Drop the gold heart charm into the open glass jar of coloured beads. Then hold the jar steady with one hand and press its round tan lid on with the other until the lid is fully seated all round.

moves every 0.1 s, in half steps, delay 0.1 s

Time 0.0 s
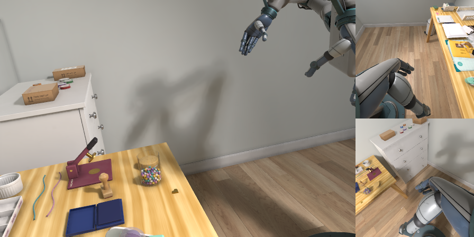C519 R568534558478569432434541563093t515490622i521603619m504605623r487605619l472601598e656495638 L578544409441580505450459576093t515510622i521397619m504395623r487394619l472398598e668530401

hold
R500506500 L500506500
R500520500e500518500 L500518500e500518500
R500536500e500536500 L500534500e500536500
R500546500e500544500 L500548500e502546501
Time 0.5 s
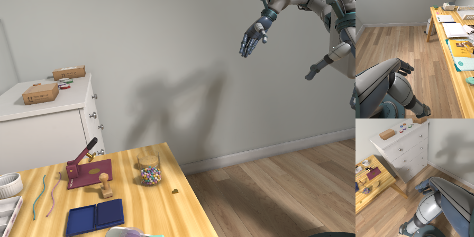C519 R569537558478569432434541563093t515490622i521603619m504605623r487605619l472601598e655497638 L578547409441580505450459576093t515510622i521397619m504395623r487394619l472398598e668531402

R500548500e500544500 L500550500e502546501
R500548500e500544500 L500548500e502546501
R500542500e500544500 L500542500e500542500
R500530500e500540500 L500532500e496536498
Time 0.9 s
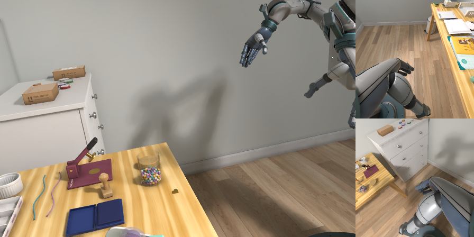C519 R568548558478569432434541563093t515490622i521603619m504605623r487605619l472601598e655506638 L578557409441580505450459576093t515510622i521397619m504395623r487394619l472398598e669541402

R500514500e501524498 Le495520497
hold
L500500500
hold
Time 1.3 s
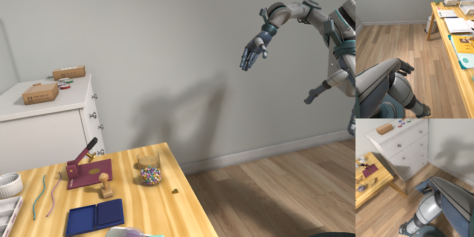C519 R568550558477569432434541563093t515490622i521603619m504605623r487605619l472601598e656512638 L578560409441580505450459576093t515510622i521397619m504395623r487394619l472398598e668546401

hold
hold
Li499500500m500504501r500501500
Li497500500m500521500r500515503l500505503
Li496500500m501550487r500544498l502527507
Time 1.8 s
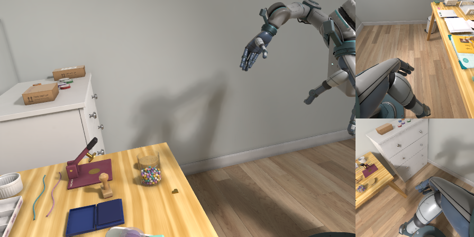C519 R569551558478569432434541563093t515490622i521603619m504605623r487605619l472601598e656512638 L578560409441580505450459576093t515510622i521397619m504398623r487395620l472399598e668546401

Li496500500m502558471r503565474l506553497
Li497500500m502542470r504555459l509558476
Lr503528466l507539470
Lm501506492r502509480l504516477
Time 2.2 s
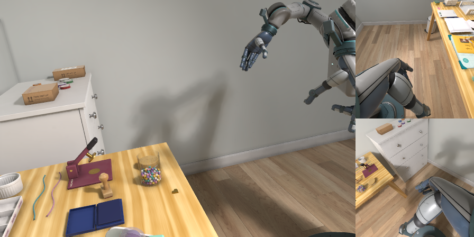C519 R569551558478569432434541563093t515490622i521603619m504605623r487605619l472601598e656512638 L578560409441580505450459576067t515510622i516397619m506459596r490464591l478458590e668546401

Lm500504493r500502494l502504491
Lt500495500i500504501m500503494r500501495l502503493
L490506501496504500500t500488500i499511503l502502495
L478510507491510500500t500488500
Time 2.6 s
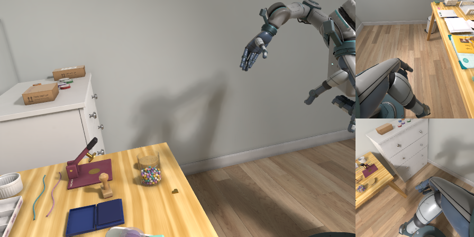C519 R569551558478569432434541563093t515490622i521603619m504605623r487605619l472601598e656512638 L578560409441580504450459577060t515507622i516399619m506464588r491468579l481467573e668546401

L462518511486516497500t500490499i500507502
L449524514481522497500t500490492i500507497
L443528517478526499500t500489486i500511487
L444528520475526500500t501489486i501512483
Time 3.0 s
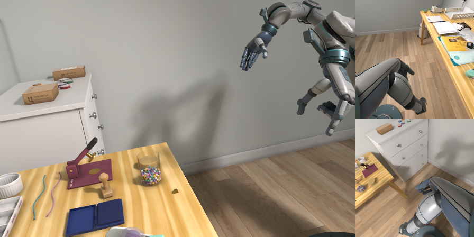C519 R568551558478569432434541563093t515490622i521603619m504605623r487605619l472601598e656512638 L568565412443582502463472589036t516490615i515414618m506464587r491468578l481468571e660544398

L446530521475526500500t501489490i502510487
L446530521476528498500t501490494i502510494
L444530520476528498500t500495499i501505499m500500499r500501499l501500499
L444532520476528498500t500497499i500504500m500499500r500501500l501500500
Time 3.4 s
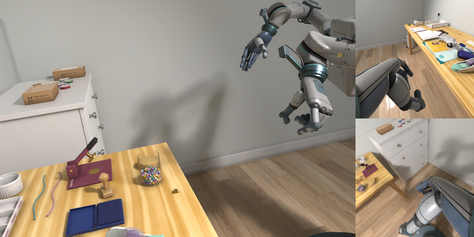C519 R569551558477569432434540563093t515490622i521603619m504605623r487605619l472601598e656512638 L557571416444583499480488597018t517478605i517425606m506464587r491468578l481468571e652542397

L444532520475528500500t501494498i501506498m500500499r500501499l501500499
L442530519475528500500t501487495i502513494m500502496r500501496l502500497
L442532519476528498500t500500499i500502499m500500501r500500499l501500500
L443532517476528498500t500504501i499496502m500499502r500499501
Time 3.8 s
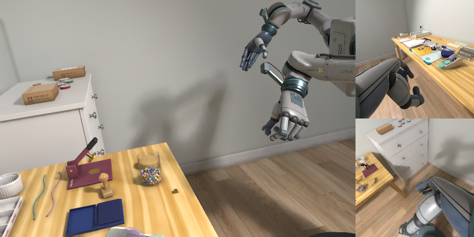C519 R569551558477569432434540563093t515490622i521603619m504605623r487605619l472601598e656512638 L544578420445583495501507600004t517470602i518435602m506465584r491469576l482468568e641540396

L445532518476528498500
L445532518476528498500r500500501
L445532518478528499500l500499501
L446532516480528496500
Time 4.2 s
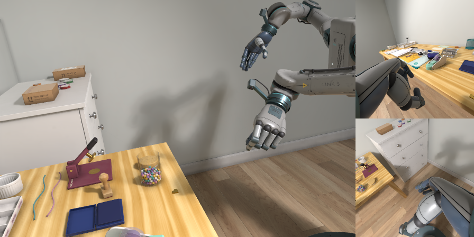C519 R569551558477569432434540563093t515490622i521603619m504605623r487605619l472601598e656512638 L532585424445583491522524595014t517476604i517429605m506463587r491469578l482468570e631539396

L447530515484528491500
L447528515491530486500
L448528513494532481500
L448528513494532481500
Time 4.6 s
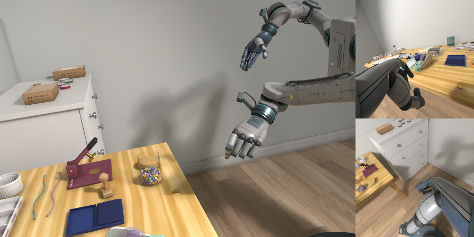C519 R569551558477569432434540563093t515490622i521603619m504605623r487605619l472601598e656512638 L521592428451587494544531584015t517476604i517428605m506463587r491469579l482467570e623540398

L449530514494530481500
L449530515496532482500
L447528515497532480500
L448528513495530479500
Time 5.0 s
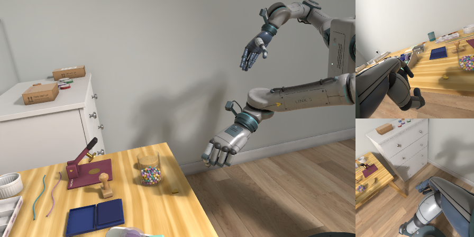C519 R569551558477569432434541563093t515490622i521603619m504605623r487605619l472601598e656512638 L510600431463593500567526570015t517476604i517428605m506463587r491469579l482467570e616540400

L448528513494530481500
L449530515496532482500
L449532515496532482500
L449532514494532481500
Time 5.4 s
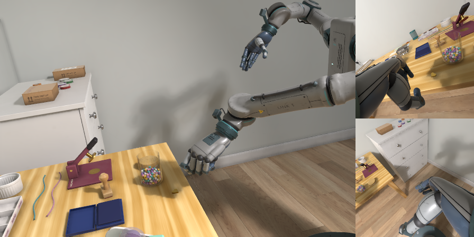C519 R569551558477569432434540563093t515490622i521603619m504605623r487605619l472601598e656512638 L499607435478598503584517552015t517476604i517428605m506463587r491469579l482467570e606539405

L449532514494532481500
L449530515494530481500
L454528514495526484500e453512541
L462524511496522486500
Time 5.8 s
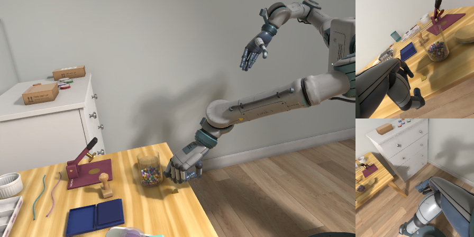C519 R569551558477569432434540563093t515490622i521603619m504605623r487605619l472601598e656512638 L488615438495600501596504528015t517476604i517428605m506463587r491469579l482467570e592541415

L474516506498516492500
L484506505500510496500
L495502502
L497500501
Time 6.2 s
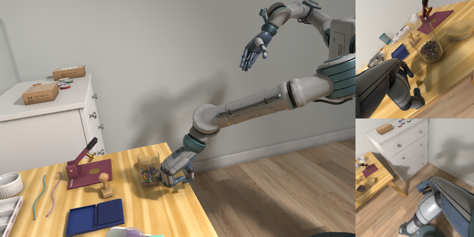C519 R568551558477569432434540563093t515490622i521603619m504605623r487605619l472601598e656512638 L484617439500600500598500520015t517476604i517428605m506463587r491469579l482467570e588542419

hold
hold
L496514495
L489526492
L489526494
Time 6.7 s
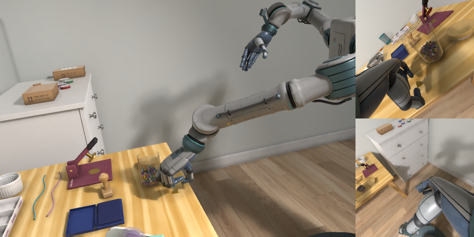C519 R569551558477569432434541563093t515490622i521603619m504605623r487605619l472601598e656512638 L484618439500600500598500520015t517476604i517428605m506463587r491469579l482467570e587543420

L494520499
L499516497
L501512498
L502514501
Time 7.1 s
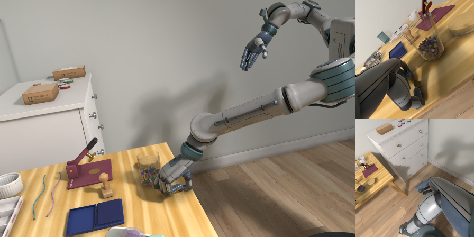C519 R569551558477569432434541563093t515490622i521603619m504605623r487605619l472601598e656512638 L482622438500600500598500520014t517476604i517429605m506463587r491469579l482467570e586545422

L502516501
hold
hold
L504504500
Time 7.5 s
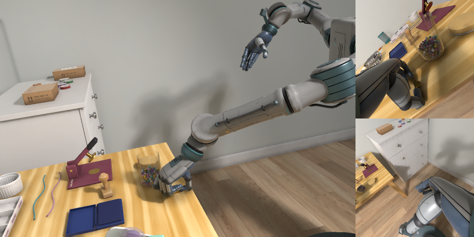C519 R569551558477569432434540563093t515490622i521603619m504605623r487605619l472601598e656512638 L482623438499600501598501520014t517476604i517429604m506463587r491469579l482467570e586545422

L506496501i500499502
L509496505i500500502
L509498505
L505502503
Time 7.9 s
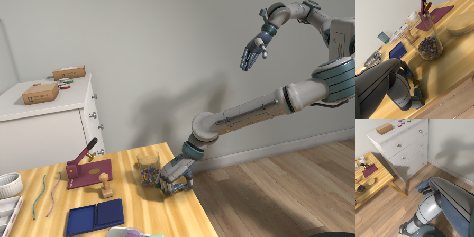C519 R568551558478569432434541563093t515490622i521603619m504605623r487605619l472601598e656512638 L483622438500600500598500520015t517476604i517428606m506463587r491469579l482467570e587544421

L504508502
hold
L502508501
Li500501500
hold
Lt500495500i500506499
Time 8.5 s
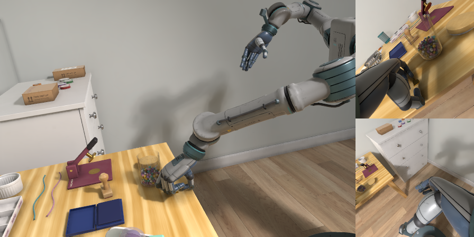C519 R569551558477569432434541563093t515490622i521603619m504605623r487605619l472601598e656512638 L484622439499600500598501520015t517476604i517428606m506463587r491469579l482467570e587544420

hold
Li501505500
Lt500498500i500505500
Li500504500
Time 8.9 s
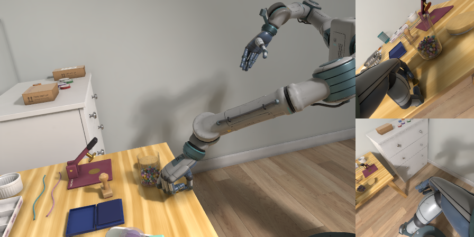C519 R569551558477569432434541563093t515490622i521603619m504605623r487605619l472601598e656512638 L484622439499600500598500520007t517471604i518434605m506463587r491469579l482467570e587544420

Lt500498500i500505500
Lt500497500i500504500
Lt500496500i500504500
Li500505499
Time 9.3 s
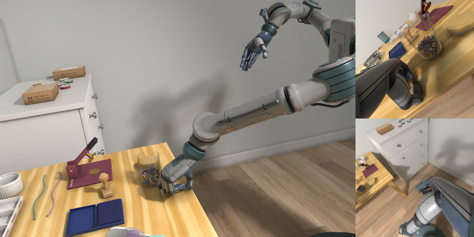C519 R569551558477569432434541563093t515490622i521603619m504605623r487605619l472601598e656512638 L484622439500600500598500520002t517468604i518439604m506463587r491469579l482467570e587544421

Lt500500499i500501499r500500499
Lt501498498i501503498m500501497r500501497l501501498
L500504500m500502496r500501496l502501496
Lt501496498m500502496r500501496
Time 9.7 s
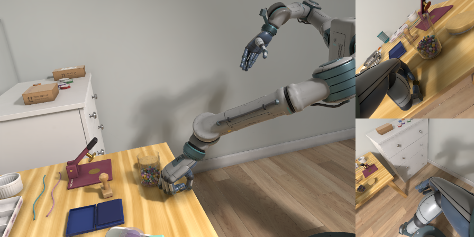C519 R569551558477569432434541563093t515490622i521603619m504605623r487605619l472601598e656512638 L484623439500600500598500520001t517468604i519440603m506464586r491469577l482468569e587544421

Li500503499m500502496r500501496l502501496
Lm500502496r500501496l501501496
Lt500498498m500502496r500501496l501501496
Lm500501496r500501496
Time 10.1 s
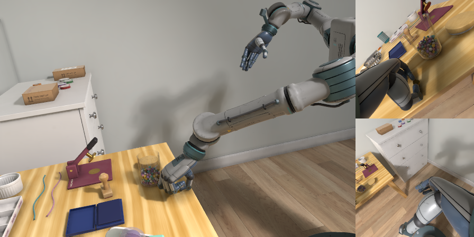C519 R569551558477569432434541563093t515490622i521603619m504605623r487605619l472601598e656512638 L484622439500600500598500520000t518467604i519440604m507467579r492471572l483470563e587544421

Lm500501496r500501496l501500498
L500502500
L500500500m500500497r500500497l500499499
hold
L498498499
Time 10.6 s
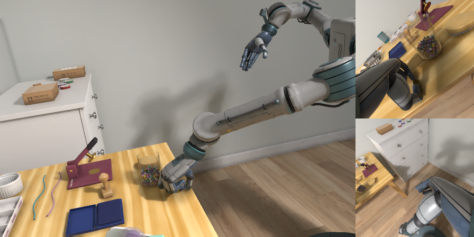C519 R569551558478569432434541563093t515490622i521603619m504605623r487605619l472601598e656512638 L484622439500600500598500520000t518467604i519439604m507468576r492471569l483470560e587544420

L500494500m500500499r500500497
L500492500
L500486500
L500478500
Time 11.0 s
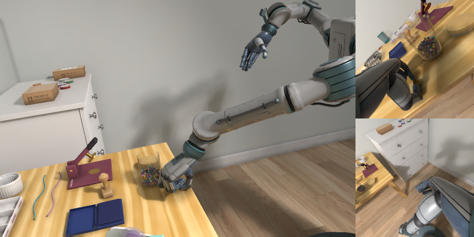C519 R569551558478569432434541563093t515490622i521603619m504605623r487605619l472601598e656512638 L484621439500600500598500520000t518466604i519439604m507467574r492471568l483469560e587544420

L499462502
L496448503
L494432506496492507500
L489420512493484512500e504476493
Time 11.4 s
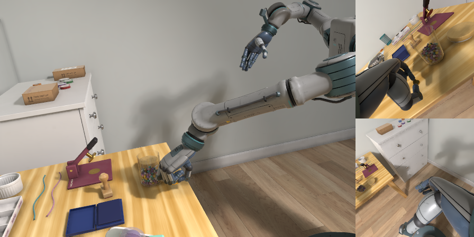C519 R569551557478569432434541563093t515490622i521603619m504605623r487605619l472601598e656512638 L483614439500600500598500520000t518466604i519439604m507467574r492471568l483469560e588540419

L481410522491480516500e499478502
L476412528492478519500
L467430537491476520500t499498499i501505498
L459458542490476522500
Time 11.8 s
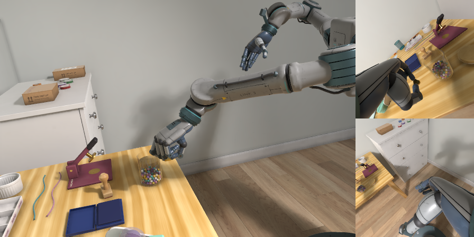C519 R569551557477569432434541563093t515490622i521603619m504605623r487605619l472601598e656512638 L480595443488599494593513533000t518466604i519439604m507467574r492471568l483469560e588535419

L453492550491476520500
L449518552491478518500
L457528545492484514500
L470526531494488511500
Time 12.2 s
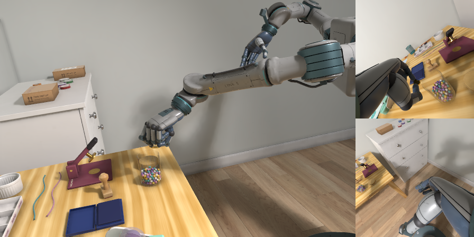C519 R569551557477569432434540563093t515490622i521603619m504605623r487605619l472601598e656512638 L469591452475596485583529548000t518466604i519440604m507467574r492471568l483469560e578534432

L485514515
hold
hold
hold
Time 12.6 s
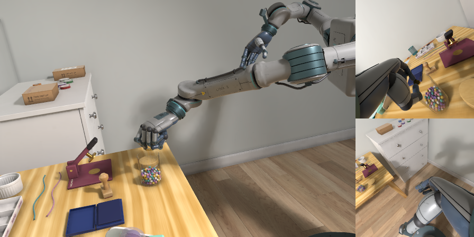C519 R568551558478569432434540563093t515490622i521603619m504605623r487605619l472601598e656512638 L465594457472594481579534551000t518466604i519440604m507467574r492471568l483469560e575537439

L500502500i501504499
Lt500499499i500501499r500500499
Lt500501500i500499500r500501500l500501500
Lt500504502i499497500r499500500l500500499
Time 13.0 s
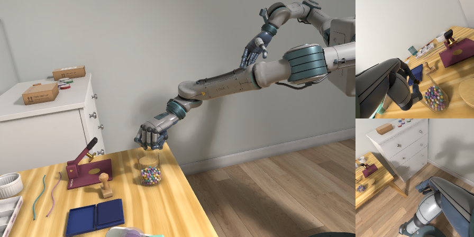C519 R569551558478569432434541563093t515490622i521603619m504605623r487605619l472601598e656512638 L465594457472594481579534551000t518466604i519439605m507467574r492471568l483469560e575537439

Lt500506502i499495501r500500499l500499500
Lt500504500m500499503r500499503l500500503
Li500497500m500498505r500500505l500500506
Lm500498506r500500505l500500505
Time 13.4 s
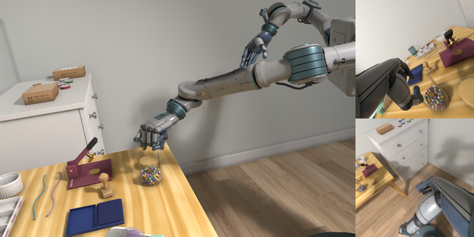C519 R569551558478569432434541563093t515490622i521603619m504605623r487605619l472601598e656512638 L465594457472594481579534551005t518471606i518435605m507467575r492471568l482469560e575537439

Lt500500499m500498505r500500504l500500505
Lr500499503l500500505
Lm500499503
Lm500499503r500499502l500499502
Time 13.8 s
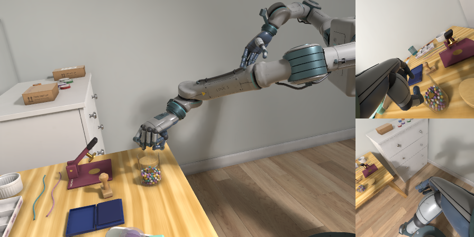C519 R569551558478569432434541563093t515490622i521603619m504605623r487605619l472601598e656512638 L465594457472594481579534551007t518471604i518434605m507465581r492471575l482469567e575537439

Lr500499502l500499502
Lm500499502
Lm500500502r499499501l500499502
hold
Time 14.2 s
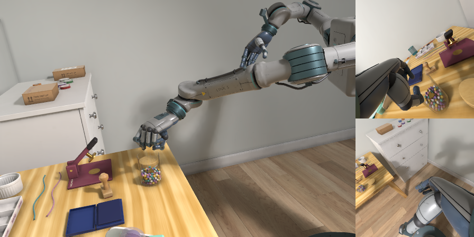C519 R569551558478569432434541563093t515490622i521603619m504605623r487605619l472601598e656512638 L465594457472594481579534551007t518471604i518434605m507464584r492469577l482469569e575537439

L499498502t499507500i499493500m499500502
L499496506496506500500t499508501i499491500
L497494514488514496500m500500501
L496492520482522495500i499497500
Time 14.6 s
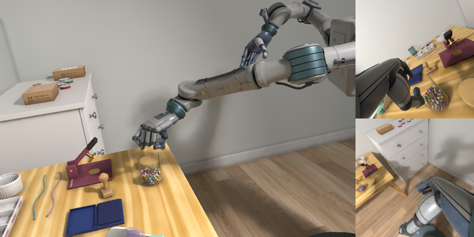C519 R569551558478569432434541563093t515490622i521603619m504605623r487605619l472601598e656512638 L465594457471594481580534549015t517476604i517428605m506464586r491469578l482468570e575536439

L495490527479526493500
L496492529479528493500
L495492531479530493500e498502504
L495494531477530492500e499500506
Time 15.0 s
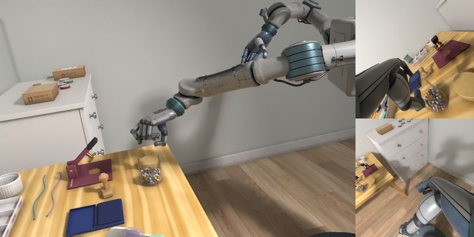C519 R569551558478569432434541563093t515490622i521603619m504605623r487605619l472601598e656512638 L464592462472592472589536529019t517479605i517425605m507464587r491469578l481468570e574535441

L496498529477528492500
L495498531477528492500
L495500531477530492500
L496504532479530493500
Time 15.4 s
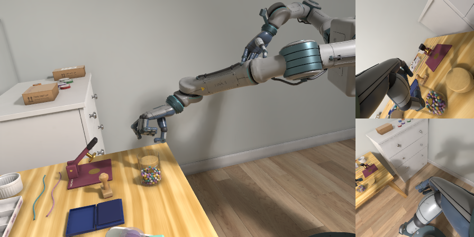C519 R569551558478569432434541563093t515490622i521603619m504605623r487605619l472601598e656512638 L463591469470588462594533502019t517479605i517425605m507464587r491469578l481468570e573534443

L496506529479528493500
L495508527477528492500
L497510526477530492500
L498510524479530493500
